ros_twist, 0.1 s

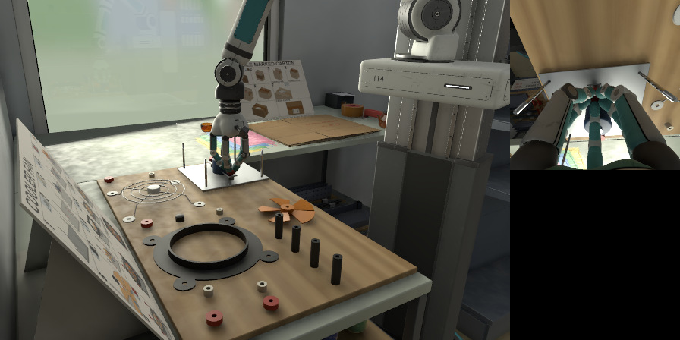R 373 -358 882, 0 0 -100, 26 -97 0, 13, tips 0 -15 147, 14 -4 147, 8 12 146, -9 11 147, -14 -6 147. Base. Camera 1072 445 1243, -66 -67 -33, -71 70 1

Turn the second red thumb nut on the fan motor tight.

twist: {linear: {x: -0.007, y: 0.006, z: 0.029}, angular: {x: 0.00, y: 0.00, z: 0.00}}
gripper: {position: 0.013}
thumb: {thumb_x: 0.000, thumb_y: 0.000, thumb_z: 0.000}
index: {index_x: 0.000, index_y: 0.000, index_z: 0.000}
middle: {middle_x: 0.000, middle_y: 0.000, middle_z: 0.000}
ring: {ring_x: 0.000, ring_y: 0.000, ring_z: 0.000}
little: {little_x: 0.006, little_y: 0.017, little_z: 0.001}
cmd_vel: {linear: {x: 0.000, y: 0.000}, angular: {z: 0.00}}
